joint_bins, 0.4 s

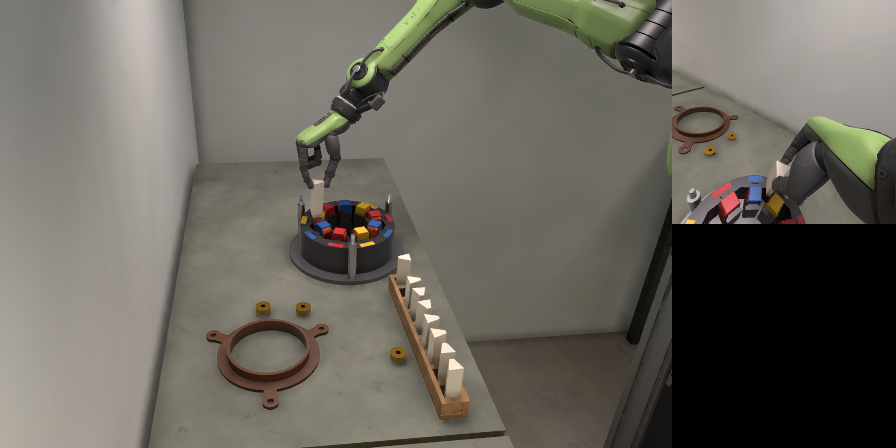R joints -48 109 82 11 126, 495 -517 173, 8 23 -97, 98 -20 4, 7, tips 15 31 124, 16 60 125, 7 45 63, -10 43 56. Torso joints 800. Base. Camera 927 509 725, -36 -78 -50, -91 41 2

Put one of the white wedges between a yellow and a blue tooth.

128 128 128 128 128 0 128 128 128 128 128 128 128 128 128 128 128 128 124 128 128 128
